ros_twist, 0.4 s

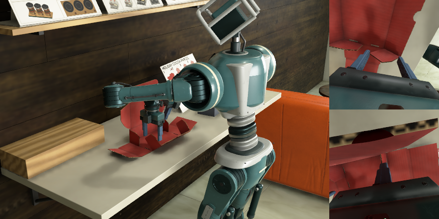R 489 -105 80, 33 15 -93, 2 -99 -15, 0. L 377 119 81, 1 0 -100, -100 -2 -1, 78. Base. Camera -780 1362 830, 62 -71 -34, -76 -65 -1

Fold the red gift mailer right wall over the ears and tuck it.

right_twist: {linear: {x: 0.000, y: 0.000, z: 0.000}, angular: {x: 0.00, y: 0.00, z: 0.00}}
right_gripper: {position: 0.000}
left_twist: {linear: {x: 0.089, y: 0.003, z: 0.009}, angular: {x: 0.00, y: 0.01, z: 0.00}}
left_gripper: {position: 0.071}
cmd_vel: {linear: {x: 0.000, y: 0.000}, angular: {z: 0.000}}
